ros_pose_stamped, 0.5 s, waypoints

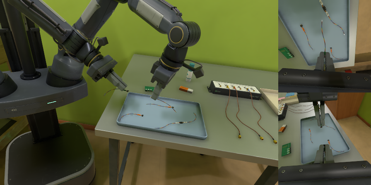R 402 287 95, 64 52 -56, 63 -78 -1, 4. L 491 371 90, -20 -13 -97, 55 -83 0, 4. Camera 899 42 416, -72 46 -53, 50 86 8
right_pose: {position: {x: 0.4018, y: 0.2874, z: 0.0949}, orientation: {x: -0.833, y: -0.293, z: -0.442, w: 0.159}}
right_gripper: {position: 0.0039}
left_pose: {position: {x: 0.4912, y: 0.3705, z: 0.0896}, orientation: {x: 0.950, y: 0.286, z: -0.118, w: 0.034}}
left_gripper: {position: 0.0038}

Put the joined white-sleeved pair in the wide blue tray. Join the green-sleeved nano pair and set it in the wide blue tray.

right_pose: {position: {x: 0.4288, y: 0.3312, z: 0.0933}, orientation: {x: -0.853, y: -0.230, z: -0.452, w: 0.120}}
right_gripper: {position: 0.0000}
left_pose: {position: {x: 0.4745, y: 0.3574, z: 0.0925}, orientation: {x: 0.958, y: 0.259, z: -0.119, w: 0.031}}
left_gripper: {position: 0.0001}
